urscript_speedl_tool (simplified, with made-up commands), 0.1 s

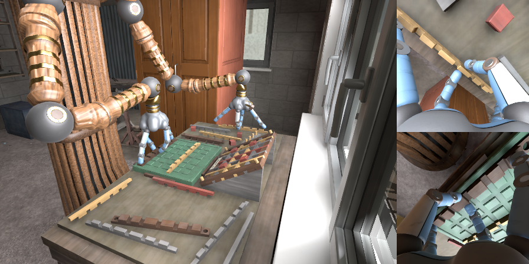R -190 473 961, 2 100 3, 91 0 -42, 17, tips 0 -18 178, 123 0 173, 0 19 178, -120 0 175. L 238 493 1300, 0 100 1, -38 0 -93, 16, tips 0 18 179, 144 0 160, 0 -18 178, -146 0 157. Base. Camera 531, 0 38 93, 100 1 0

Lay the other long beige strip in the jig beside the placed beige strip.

right: speedl(in_tool([0.000, 0.000, 0.000, 0.00, 0.00, 0.00]), a=5)
right: rq_move(251)
right: set_thumb([0.000, -0.110, 0.070])
right: set_index([0.030, 0.000, -0.020])
right: set_middle([-0.010, 0.180, 0.110])
right: set_ring([-0.020, 0.000, -0.010])
left: speedl(in_tool([0.000, 0.000, 0.000, 0.00, 0.00, 0.00]), a=5)
left: rq_move(245)
left: set_thumb([0.000, 0.000, 0.000])
left: set_index([0.000, 0.000, 0.000])
left: set_middle([0.000, 0.010, 0.000])
left: set_ring([0.000, 0.000, 0.000])
set_base([0.000, 0.000, 0.00])
